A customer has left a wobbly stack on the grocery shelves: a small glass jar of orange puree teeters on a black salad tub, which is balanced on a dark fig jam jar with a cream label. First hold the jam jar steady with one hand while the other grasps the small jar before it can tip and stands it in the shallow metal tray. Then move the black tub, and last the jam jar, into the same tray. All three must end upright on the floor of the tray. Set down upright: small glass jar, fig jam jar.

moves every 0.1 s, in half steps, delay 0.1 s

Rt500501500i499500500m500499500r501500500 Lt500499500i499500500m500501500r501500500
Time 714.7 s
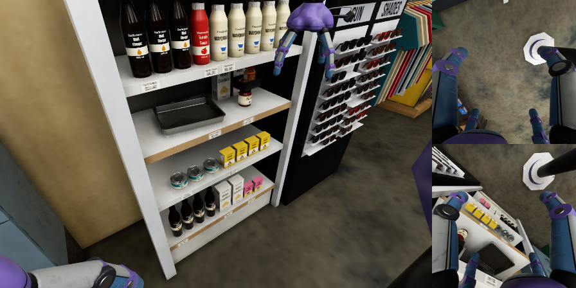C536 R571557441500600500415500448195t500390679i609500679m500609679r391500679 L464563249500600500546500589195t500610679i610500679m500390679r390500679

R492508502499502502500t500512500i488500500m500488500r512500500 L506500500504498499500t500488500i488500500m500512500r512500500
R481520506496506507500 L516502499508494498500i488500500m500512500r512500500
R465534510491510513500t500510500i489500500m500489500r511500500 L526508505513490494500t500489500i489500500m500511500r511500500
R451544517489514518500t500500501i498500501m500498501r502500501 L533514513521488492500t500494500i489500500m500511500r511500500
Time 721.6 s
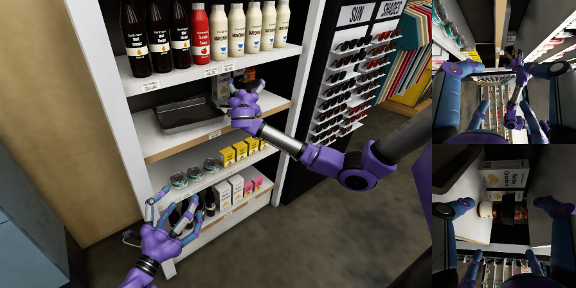C536 R531605488514510598572431496161t500410679i591500679m500591679r409500679 L469643363537486592431430518119t500570679i569500679m500431679r431500679

R508500571491506511500t500502500i496500500m500496500r504500500
R511498586491506513500i497500500m500497500r503500500
R513500594491504513500
R515498592493502511500t500502500
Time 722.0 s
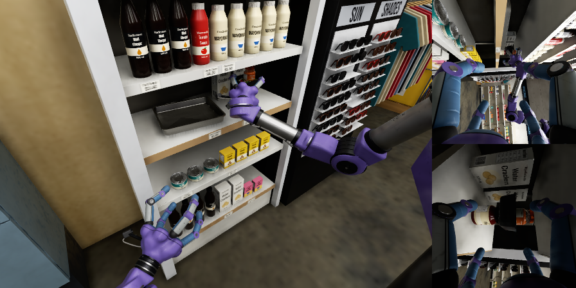C536 R533605503517516597577437496153t500412679i585500679m500585679r415500679 L470643363537486592431430518119t500570679i569500679m500431679r431500679

R514498583495502506500i500500499m500501500r499500500
R513500573t500506500i491500500m500491500r509500500
R511500564t500503500i499500500m500499500r501500500
R508500550t500507500i490500500m500490500r510500500
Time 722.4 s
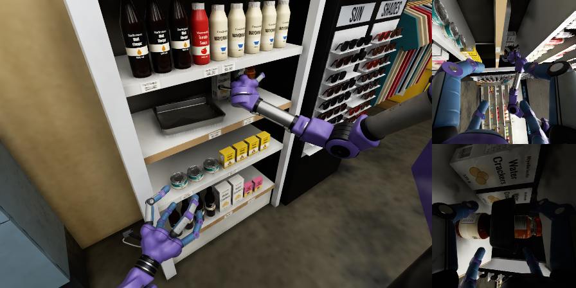C536 R536605520518519597579439496145t500416679i581500679m500581679r419500679 L470643363537486592431430518119t500570679i569500679m500431679r431500679

R506500536t500499500i504500500m500503500r497500500
R504500520t500499500
Ri506500500
hold
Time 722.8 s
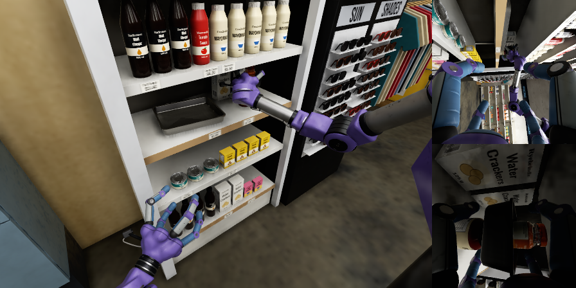C536 R537605526518519597579439497145t500417679i583500679m500582679r418500679 L470643363537486592431430518119t500570679i569500679m500431679r431500679

Rt500508500i494500500m500495500r505500500
Rt500515500i488500500m500489500r511500500
Ri488500500m500489500r511500500
Rt500507500i488500500m500489500r511500500
Rt500507500i488500500m500488500r512500500
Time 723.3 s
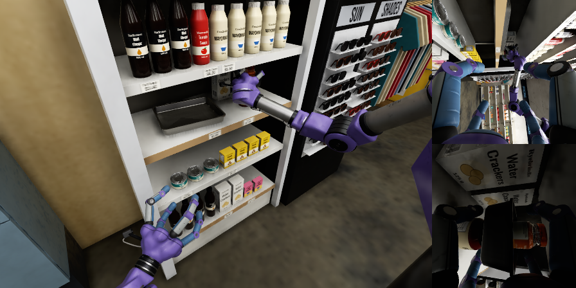C536 R537605526518519597579439497122t500431679i572500679m500572679r428500679 L470643363537486592431430518119t500570679i569500679m500431679r431500679

Rt500510500i488500500m500488500r512500500
Rt500511500i488500500m500488500r512500500
Rt500512500i488500500m500487500r513500500
Rt500499500i488500500m500499500r500500499
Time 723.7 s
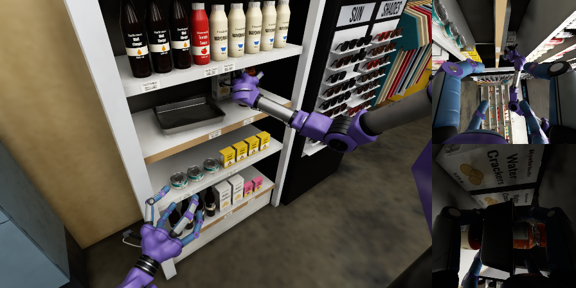C536 R537605526518519597579439497101t500439679i558500679m500560679r440500679 L470643363537486592431430518119t500570679i569500679m500431679r431500679

Ri488500499r499499499
Rt500498499i488500500
Rt500513497i492500497m500485496r516499497
Rt500522495i480500492m500470492r529499493
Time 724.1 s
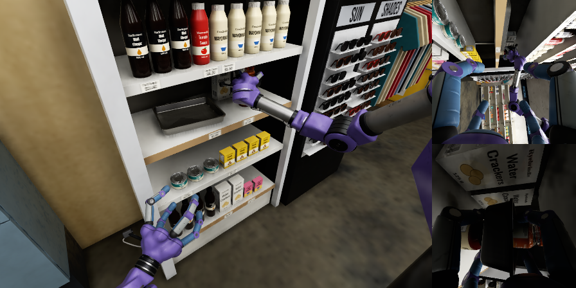C536 R537604526518519597579439497102t500438679i547500679m500559679r439501679 L470643363537486592431430518119t500570679i569500679m500431679r431500679

Rt500528492i471501486m500460486r539499487
Rt500527492m501465488r534497489
Ri475506489m503469489r529493490
Ri477508491m504469489r527490491
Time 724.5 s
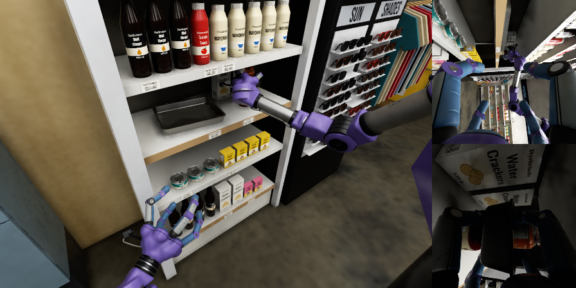C536 R537605526518519597579439497089t500442679i541495676m498551678r449506677 L470643363537486592431430518119t500570679i569500679m500431679r431500679

Rt500526492i477509491m505469489r527488491
hold
Ri478510490m506469489r527486490
R500494500 L498494501t500501500i501500500m500499500r499500500
R500484500i478512491m507469489r527484490 L496484501499504498500
R498468494 L494472502500508500500t500502500i502500500m500498500r498500500
R498454488501498502500i479513491m509470489r528484489 L492462502500510500500
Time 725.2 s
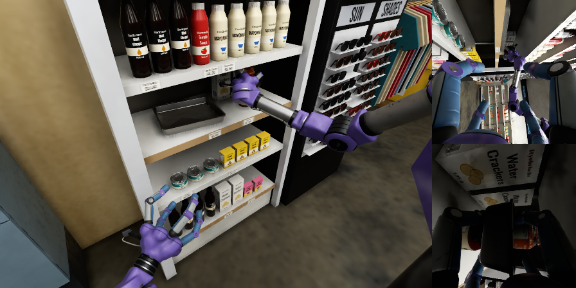C536 R537604526518519597579439497089t500442679i541495676m497551678r448505678 L469642363538486591431430518120t500570679i570500679m500430679r430500679

R499456469501496502500 L492462502500510500500
R498468444500492500500i478514491m512472489r530483489 L495468504500508500500
R496484422500488500500 L496478501500506500500
R494496408502486499500i478515490m513472489r529482488 L500490500
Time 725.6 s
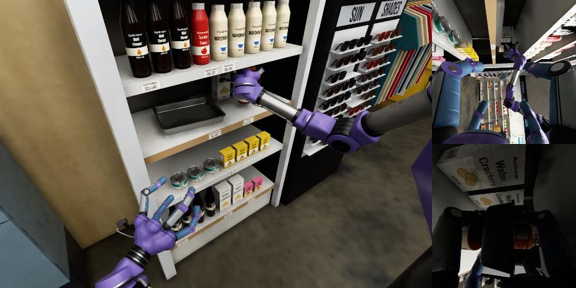C536 R536597518513519597580439501088t500442679i541495676m496550678r447504678 L468634364545486588432430523123t500571679i571500679m500429679r429500679

R492506402502482499500
R489506401500480500500i478516490m514472489r529480488 L500500500
R489504399500478500500
R485500400502476499500i478518490m515472489r529480488
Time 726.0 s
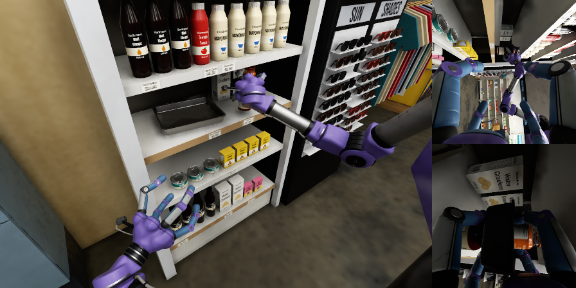C536 R534598497500520598579439512088t500442679i541495676m496550678r447503678 L468633364545486588432430524123t500571679i571500679m500429679r429500679

R481496401502472499500
R476490405501468502500
R471486409501466502500i477519490m516472489
R466484414500464500500
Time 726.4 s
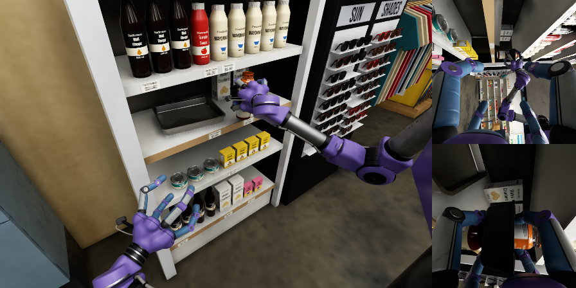C536 R529598477479519596575440528088t500442679i541495676m496550678r446503678 L468633364545486588432430524123t500571679i571500679m500429679r429500679

R464480421500462500500m517472489
R462478428500462500500i478520490m518472488
R459478433501462502500
R456478438501462502500
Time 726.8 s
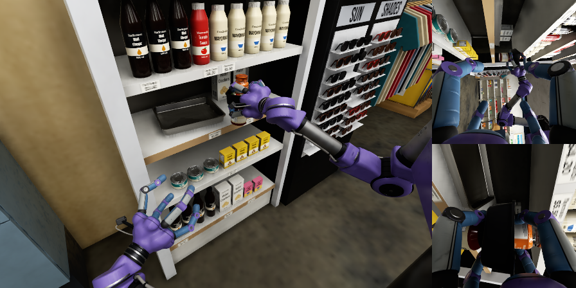C536 R521594461456519588564439546088t500442679i541495676m496550678r446503678 L468633364545486588432430524123t500571679i571500679m500429679r429500679

R457480440501462502500t500526491i479520490m519471488r529480488
R456480442500460500500
R456482444500460500500i480520491m520471488r528480489
R456482444500460500500
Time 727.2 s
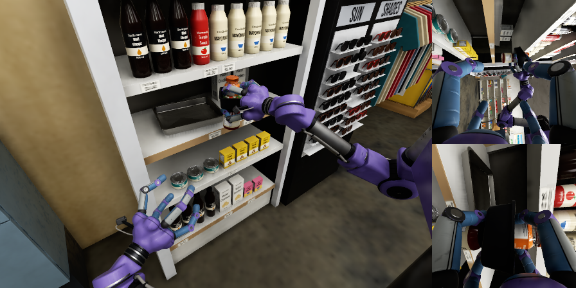C536 R511591448434519573550439562087t500443678i541495676m496550678r446503678 L468633364545486588432430524123t500571679i571500679m500429679r429500679

R456486444501462502500
R459486445501462502500
R468490457498468501500r530480488
R483492478
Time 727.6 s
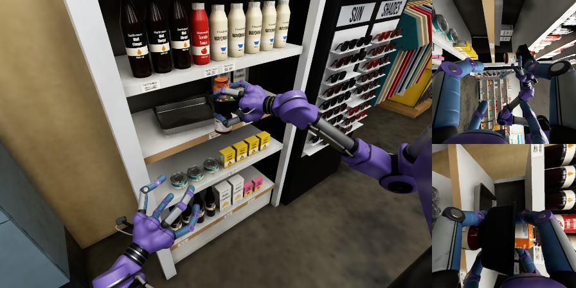C536 R503589438419519556535439571087t500444678i541495677m497550678r445503678 L468633364545486588432430524123t500571679i571500679m500429679r429500679

hold
hold
hold
R485494477501484502500
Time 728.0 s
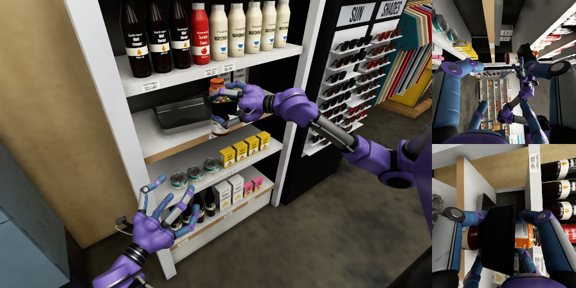C536 R501589435415519550530440574087t500444678i542495677m497550678r445503678 L468633364545486588432430524123t500571679i571500679m500429679r429500679

R468494457500470500500
R464494450500464500500
R464494450500462500500
R467496451500460500500
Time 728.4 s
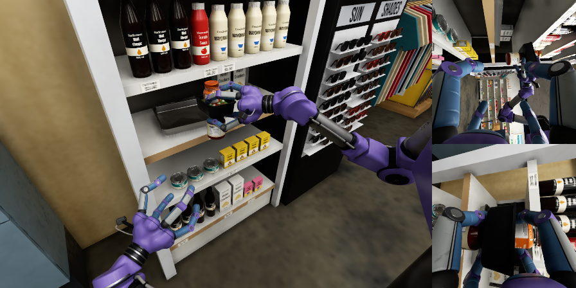C536 R495588427408519535517439578087t500444678i542495677m497550678r445503678 L468633364545486588432430524123t500571679i571500679m500429679r429500679

R469498451500462500500
R471500452500462500500
R471502452500462500500
R474502455498460501500
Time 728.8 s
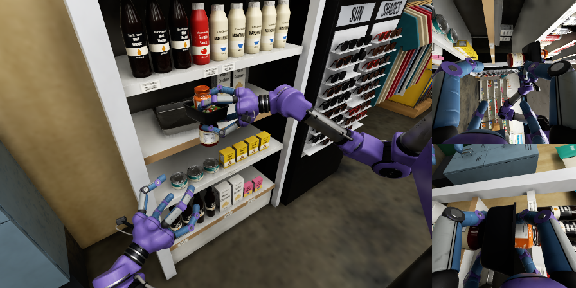C536 R488589416402519510496439579087t500444678i542495677m497550678r445503678 L468633364545486588432430524123t500571679i571500679m500429679r429500679

R476500455498460501500
R479504458500462500500
R479504458500462500500
R480506460500462500500
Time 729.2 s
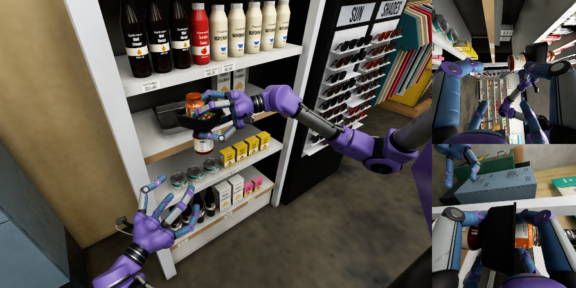C536 R483590407403519484475439576087t500444678i542495677m497550678r445503678 L468633364545486588432430524123t500571679i571500679m500429679r429500679

R482506461500462500500
R485508463500462500500i478521490r531480488
R485506463498462501500
R485508465498462501500
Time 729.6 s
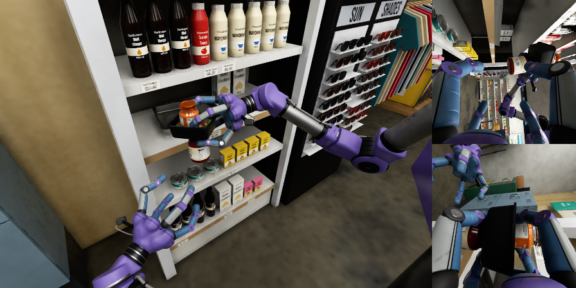C536 R479593397412519456454439565086t500444678i542495677m497550678r444503678 L468633364545486588432430524123t500571679i571500679m500429679r429500679

R487510464500462500500
R490510467500464500500
R491508469499466498500
R495508475499470498500
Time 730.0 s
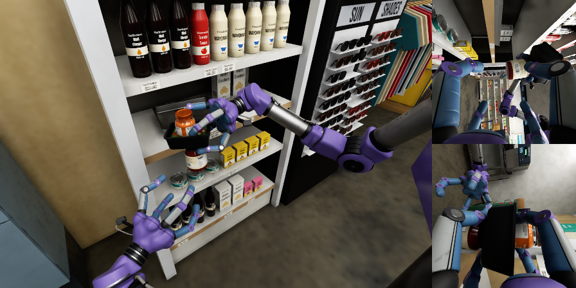C536 R478595390425518437441439553086t500444678i542495677m497550678r444502678 L468633364545486588432430524123t500571679i571500679m500429679r429500679

R496506478500474500500
R497506484502480499500
R497502488502486499500
R498500492500492500500
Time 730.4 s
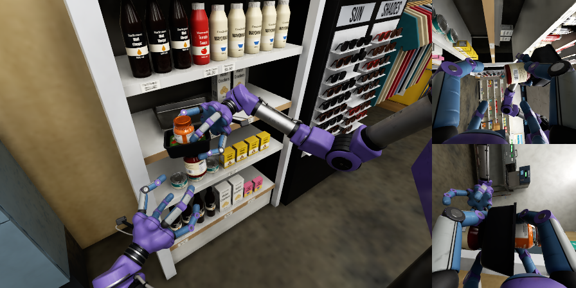C536 R477598385439519423431439540086t500444678i542495677m497550678r444503678 L468633364545486588432430524123t500571679i571500679m500429679r429500679

hold
hold
hold
R502498499501500502500 L508496514
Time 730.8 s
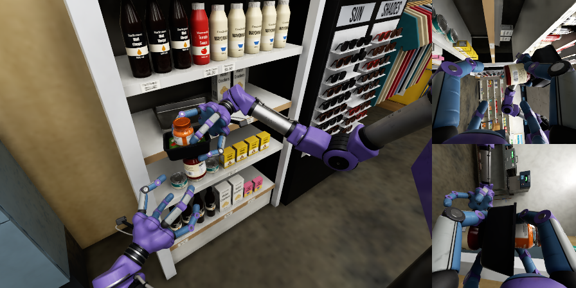C536 R477598384441519422430439538086t500444678i542495677m497550678r444503678 L468633364545486588432430524123t500571679i571500679m500429679r429500679

R504498499504500505500 L515494531
R506498500505500509500 L527490550
R506496500504500513500 L533488561
R504496499503500512500 L535486563
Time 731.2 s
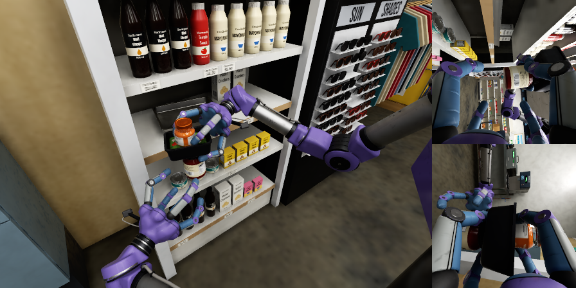C536 R477598384440518422433435537086t500444678i542495677m497550678r444502678 L472631372545486588432430524123t500571679i571500679m500429679r429500679

R504496499503500510500 L531488555
L523490543
L518492534
L510494518
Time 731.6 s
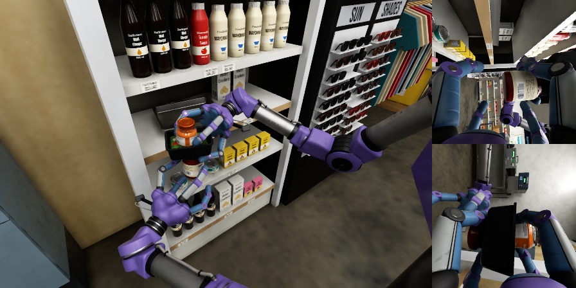C536 R478598384439515422437431536086t500444678i542495677m497550678r444502678 L478629382545486588432430524123t500571679i571500679m500429679r429500679

hold
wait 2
L500500500t500495500i495500500m500505500r505500500
hold
Lt500495500
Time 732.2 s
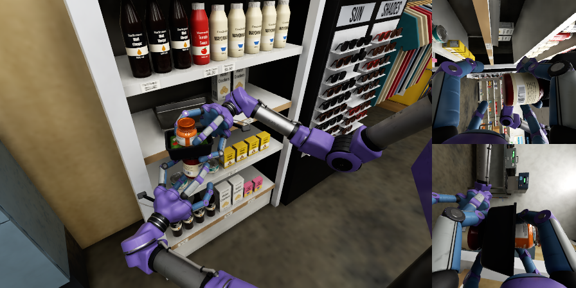C536 R478598384439516422437431536086t500444678i542495677m497550678r444502678 L478629384545486588432430524119t500569679i569500679m500431679r431500679

Lt500495500i495500500m500505500r505500500
Lt500495500i495500500m500505500r505500500
Lt500495500i495500500m500505500r505500500
Lt500495500i495500500m500505500r505500500
